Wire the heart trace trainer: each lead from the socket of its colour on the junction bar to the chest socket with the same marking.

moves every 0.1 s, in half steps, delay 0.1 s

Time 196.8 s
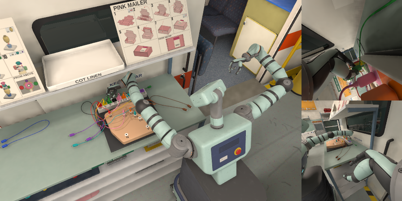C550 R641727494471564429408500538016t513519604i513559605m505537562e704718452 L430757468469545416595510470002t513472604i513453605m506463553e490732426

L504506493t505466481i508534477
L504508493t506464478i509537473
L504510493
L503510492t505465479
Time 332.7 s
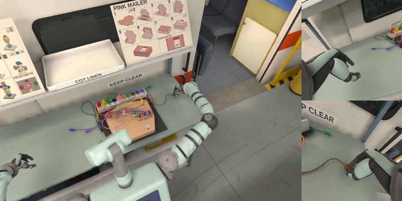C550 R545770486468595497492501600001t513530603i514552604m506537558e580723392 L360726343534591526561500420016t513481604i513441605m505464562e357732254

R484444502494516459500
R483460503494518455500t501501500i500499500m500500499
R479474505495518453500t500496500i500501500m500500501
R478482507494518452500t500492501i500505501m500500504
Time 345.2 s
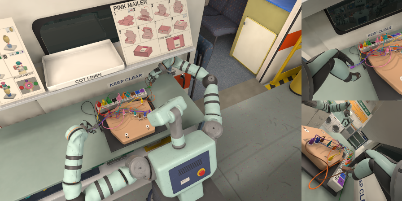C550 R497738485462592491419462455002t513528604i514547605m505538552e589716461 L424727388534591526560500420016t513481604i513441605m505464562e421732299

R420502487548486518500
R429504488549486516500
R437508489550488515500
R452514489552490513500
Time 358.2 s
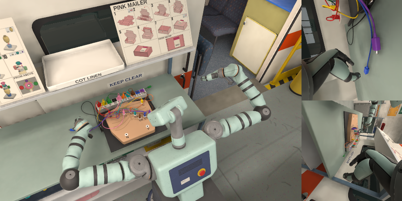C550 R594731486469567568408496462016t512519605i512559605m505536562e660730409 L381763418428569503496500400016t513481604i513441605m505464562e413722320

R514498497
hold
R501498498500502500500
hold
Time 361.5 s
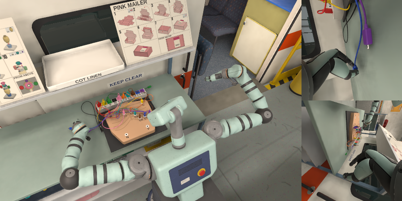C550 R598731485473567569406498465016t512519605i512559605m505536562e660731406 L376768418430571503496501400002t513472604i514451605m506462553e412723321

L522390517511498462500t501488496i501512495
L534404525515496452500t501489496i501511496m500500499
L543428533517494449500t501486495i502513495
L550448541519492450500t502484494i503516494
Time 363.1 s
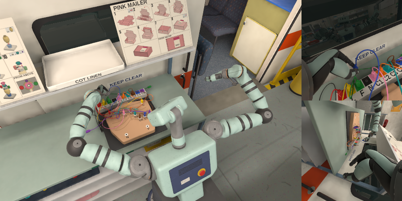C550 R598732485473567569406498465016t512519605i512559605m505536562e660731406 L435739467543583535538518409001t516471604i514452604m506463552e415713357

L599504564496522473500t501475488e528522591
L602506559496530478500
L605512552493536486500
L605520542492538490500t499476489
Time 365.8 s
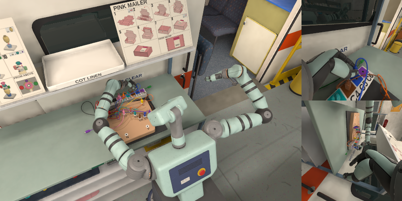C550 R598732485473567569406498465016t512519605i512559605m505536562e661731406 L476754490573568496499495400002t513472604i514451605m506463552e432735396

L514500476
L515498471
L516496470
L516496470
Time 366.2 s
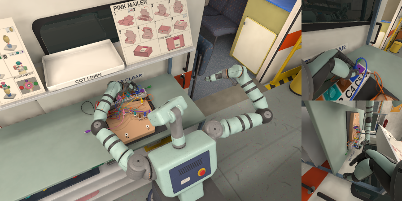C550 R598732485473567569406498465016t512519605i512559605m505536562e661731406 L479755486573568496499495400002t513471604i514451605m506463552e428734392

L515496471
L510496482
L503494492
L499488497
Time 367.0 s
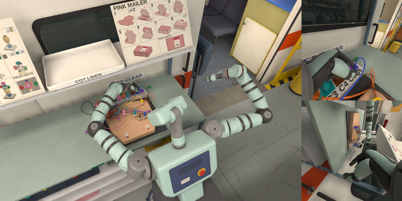C550 R598732485473567569406498465016t512519605i512559605m505536562e661731406 L481752482573568496499495400002t513471604i514451605m506463552e426732390

L483494518
L484500516500500500500
L487504513
L493504507
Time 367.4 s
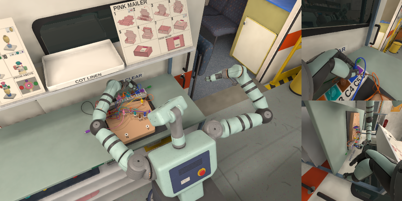C550 R598732485473567569406498465016t512519605i512559605m505536562e660731406 L478751486573568495498495400002t513471604i514451605m506463552e429733393

hold
hold
hold
hold
L522498496
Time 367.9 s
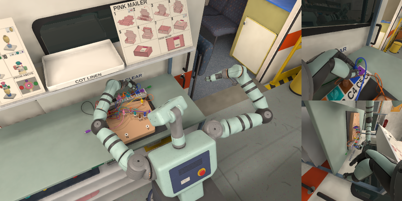C550 R598732485473567569406498465016t512519605i512559605m505536562e661731406 L477752488573568495499495400002t513471604i514451605m506463552e430734394

L545498494503500499500
L552498494
L549498495503500499500
L529504496503500499500e507498507
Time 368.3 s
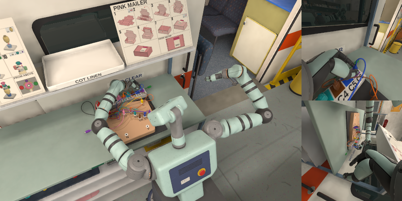C550 R599732485473567569406498465016t512519605i512559605m505536562e661731406 L485752487573568496499496400002t513471604i514451605m506463552e431733395

L509510497
L499510497
L497506493
L493502486
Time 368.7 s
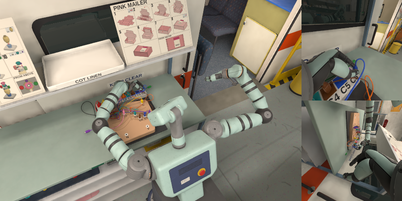C550 R598732485473567569406498465016t512519605i512559605m505536562e660731406 L488755487573568497499497400002t513471604i514451605m506463552e431733395

L488498475
L486496471
L484496470
L483498472
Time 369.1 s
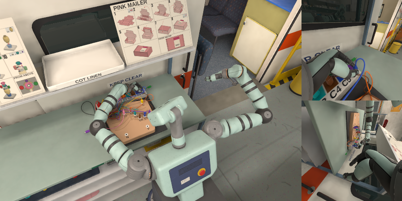C550 R598732485473567569406498465016t512519605i512559605m505536562e660731406 L486755483573568497499497400002t513471604i514451605m506463552e428733392

L485498473
L486496471
L486496471
L486496471
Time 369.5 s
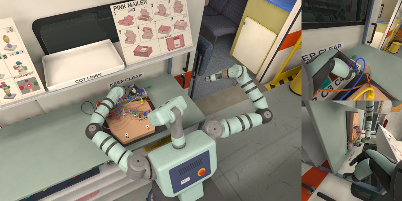C550 R598732485473567569406498465016t512519605i512559605m505536562e660731406 L483755478573568497499497400002t513471604i514451605m506463552e423733387

L486496474
L491496482
L496496492
L499488497
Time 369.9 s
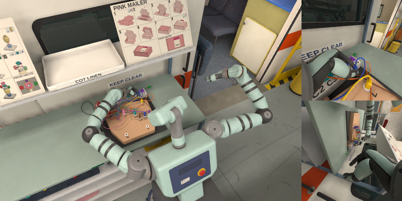C550 R598732485473567569406498465016t512519605i512559605m505536562e660731406 L481755473573568497499497400002t513471604i514451605m506463552e420733382

L500480500
L495478514
L490480529
L488486543
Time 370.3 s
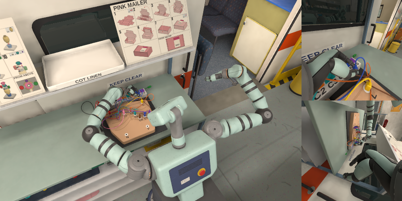C550 R598732485473567569406498465016t512519605i512559605m505536562e660731406 L480752474573568497499497400002t514471604i514451605m506463552e421732384

L488494547
L488502543t500487496i501512496
L488504535t501485495i502515494
L494502520t501482493i503518492
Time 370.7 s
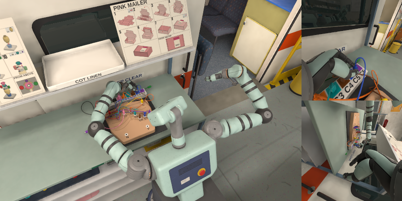C550 R598732485473567569406498465016t512519605i512559605m505536562e660731406 L478751484574568496498497400002t513471604i514451605m506463552e427734391

Lt501484494i503516493
L499498497t501489497i502511496
L498498496
hold
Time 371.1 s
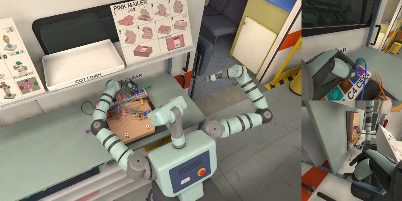C550 R598732485473567569406498465016t512519605i512559605m505536562e660731406 L477752487574568497498497400002t513471604i514451605m506463552e429735394

hold
hold
L502494501497500501500
L502492504496500499500
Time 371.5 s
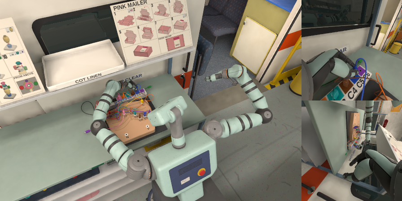C550 R598732485473567569406498465016t512519605i512559605m505536562e660731406 L477752487573568497499497400002t513471604i514451605m506463552e429735394

L502500501496500499500
L501510498e507502504
L499514497
L498512496
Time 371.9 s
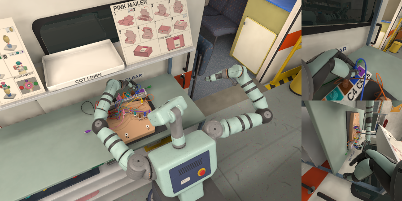C550 R599732485473567569406498465016t512519605i512559605m505536562e660731406 L477753488574567495498494400002t513471604i514451605m506463552e431734395

L499506494
L498500492
L498498492
hold
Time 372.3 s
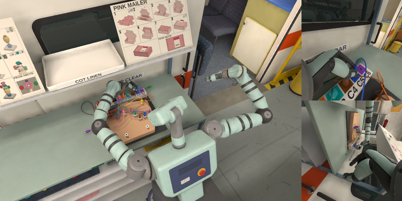C550 R598732485473567569406498465016t512519605i512559605m505536562e660731406 L477755488574568495499494400002t513471604i514451605m506463552e430735394

L499498494
L499500494
L498504496
L499506497
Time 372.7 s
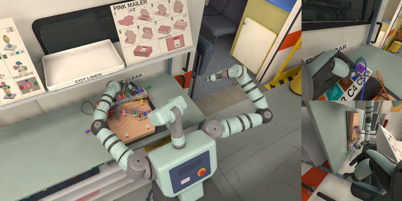C550 R599732485473567569406498465016t512519605i512559605m505536562e660731406 L477756487574568495498494400002t513471604i514451605m506463552e430735394

Lt502487495i501512495
L499502497t502484494i501515494
Lt502482493i502517493
Lt502479491i504520491
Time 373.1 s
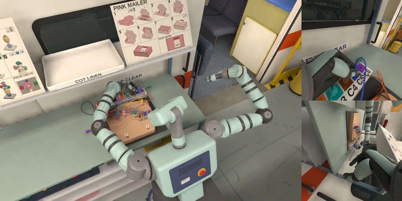C550 R599732485473567569406498465016t512519605i512559605m505536562e660731406 L477756487574568495498494400002t514471604i513451605m506463552e429736394

Lt503473487i506526487m500500501
L501502496t505465479i508534478
Lt505464478i508535477
Li508535476
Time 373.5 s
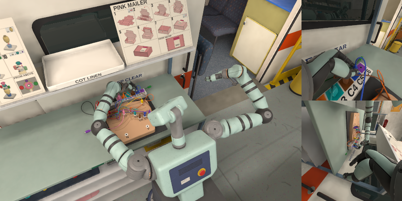C550 R599732485473567569406498465016t512519605i512559605m505536562e660731406 L477756487574568495498494400001t514470604i513451605m506463553e429736394

Lt504464478
L499504497i508536476
L499508494
L499510494
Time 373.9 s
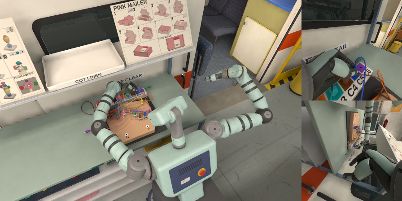C550 R599732485473567569406498465016t512519605i512559605m505536562e660731406 L477756487574568495499494400000t514470604i514451605m506463553e429736394

L501512496
L501514496
L501516496
hold
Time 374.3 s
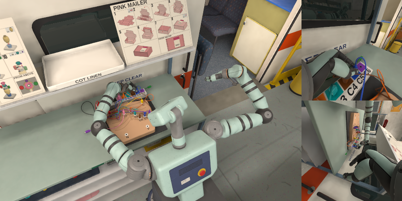C550 R599731485473567569406498465016t512519605i512559605m505536562e660731406 L477757487574567495499495400000t514469604i514451605m506463553e429737394

L499514497
hold
hold
L501510496
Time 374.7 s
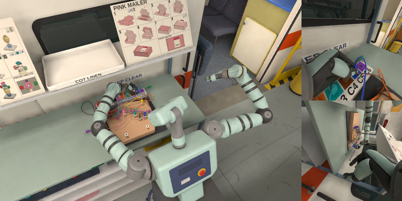C550 R599732485473567569406498465016t512519605i512559605m505536562e660731406 L477758487574567495499494400000t514469604i514451605m506463553e429737394

hold
L498512496
hold
L499512494
hold
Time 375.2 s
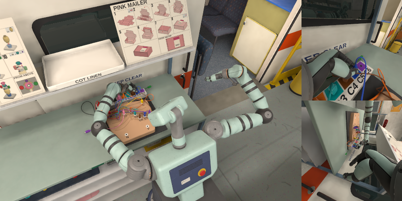C550 R599732485473567569406498465016t512519605i512559605m505536562e660731406 L477758487574567495499495400000t514469603i514451605m506463553e429737394

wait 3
L499504497t504467481i507534479
L499498497t501483492i503519491m500500502
L499498494t499503500i499498499m500501506
L499498494t499511501i499490500m500501505
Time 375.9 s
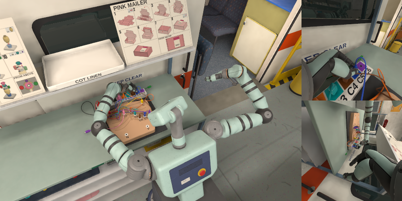C550 R598732485473567569406498465016t512519605i512559605m505536562e660731406 L477758487574567495498494400001t514470604i514450605m506463554e429737394

L499496494t499512501i499489500
L498492496t499511501i499490501m500500502
L489482498t500504500i500497500m500500502
L477470499m500500504
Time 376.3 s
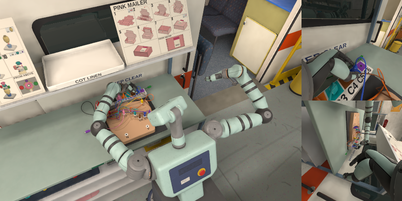C550 R598731485473567569406498465016t512519605i512559605m505536562e660731406 L476757487573568495498494400017t512481604i512439605m506464559e429736394

L461438500500498500500i500502500
L459412504501494503500
L484428513499480512500
L516464523498466521500
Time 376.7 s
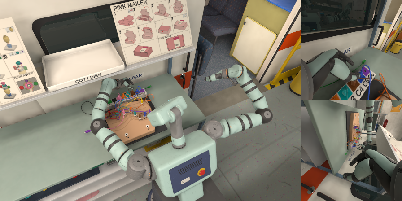C550 R598731485473567569406498465016t512519605i512559605m505536562e660731406 L469745488573568496501494400016t513481604i513440605m506464562e430731394

L547496534499458526500
L567526540500456529500
L568558539499460526500
L558580532500466522500
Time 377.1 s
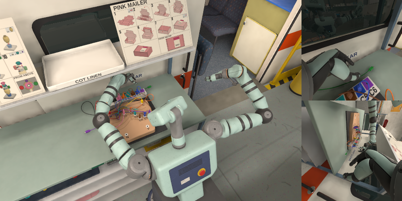C550 R599731485473567569406498465016t512519605i512559605m505536562e661731406 L477744496558580514530495405016t513481604i513441605m506464562e437719396

L545584523502476516500
L536574515502486508500
L525550510
L514526505501498503500
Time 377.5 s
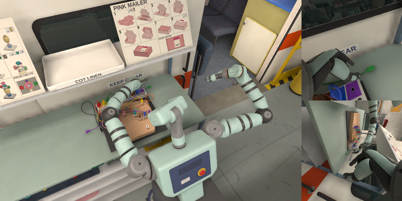C550 R598732485473567569406498465016t512519605i512559605m505536562e660731406 L487762502545586524547499412016t513481604i513441605m506464562e447719403

L506510499
hold
L501498496
hold
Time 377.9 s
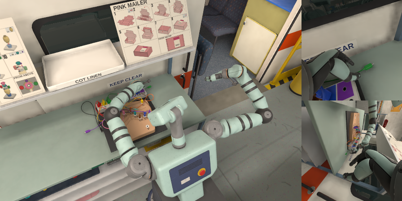C550 R599731485473567569406498465016t512519605i512559605m505536562e660731406 L489766503544587524548500412016t513481604i513441605m506464562e449720405

hold
L512510503500498500500
L527522511
L535528516
L537530517
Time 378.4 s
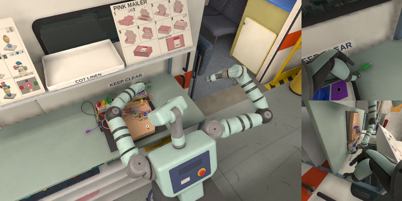C550 R598731485473567569406498465016t512519605i512559605m505536562e660731406 L492768505543587524549500413016t513481604i513441605m506464562e451722407

L525522512
L514510505
L506502499
Lt500499500i500501500
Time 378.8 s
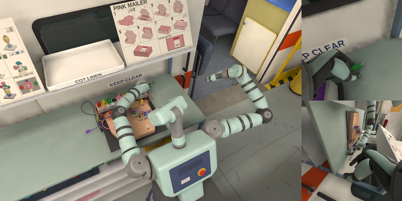C550 R598732485473567569406498465016t512519605i512559605m505536562e660731406 L498773508543587524549500413016t513481604i513441605m506464562e457726410

Lt500494499i501507499m500500499
Lt501488498i502513497m500500497
L499498497t501483496i502517495
Lt501481494i502518494m500500497
